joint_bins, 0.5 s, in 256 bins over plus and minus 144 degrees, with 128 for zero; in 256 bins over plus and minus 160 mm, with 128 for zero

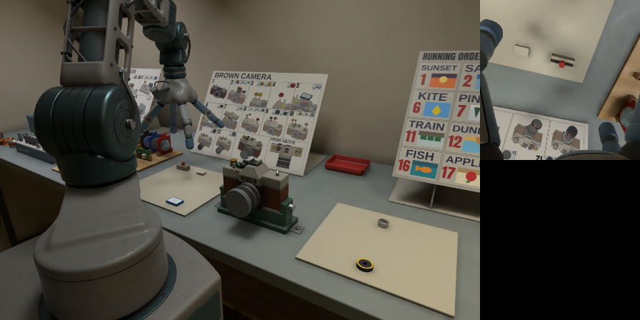R joints -58 30 20 98 0 62 -33, 496 328 113, 0 0 -100, 48 88 0, 156, tips 0 -87 158, 124 0 138, 0 88 158, -124 0 138. Torso joints 532. Base. Camera -90 -313 350, 75 56 -35, 59 -81 -3

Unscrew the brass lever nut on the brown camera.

124 140 121 135 128 128 155 182 128 142 128 128 128 128 128 116 128 128 128 128 128 128 128 128
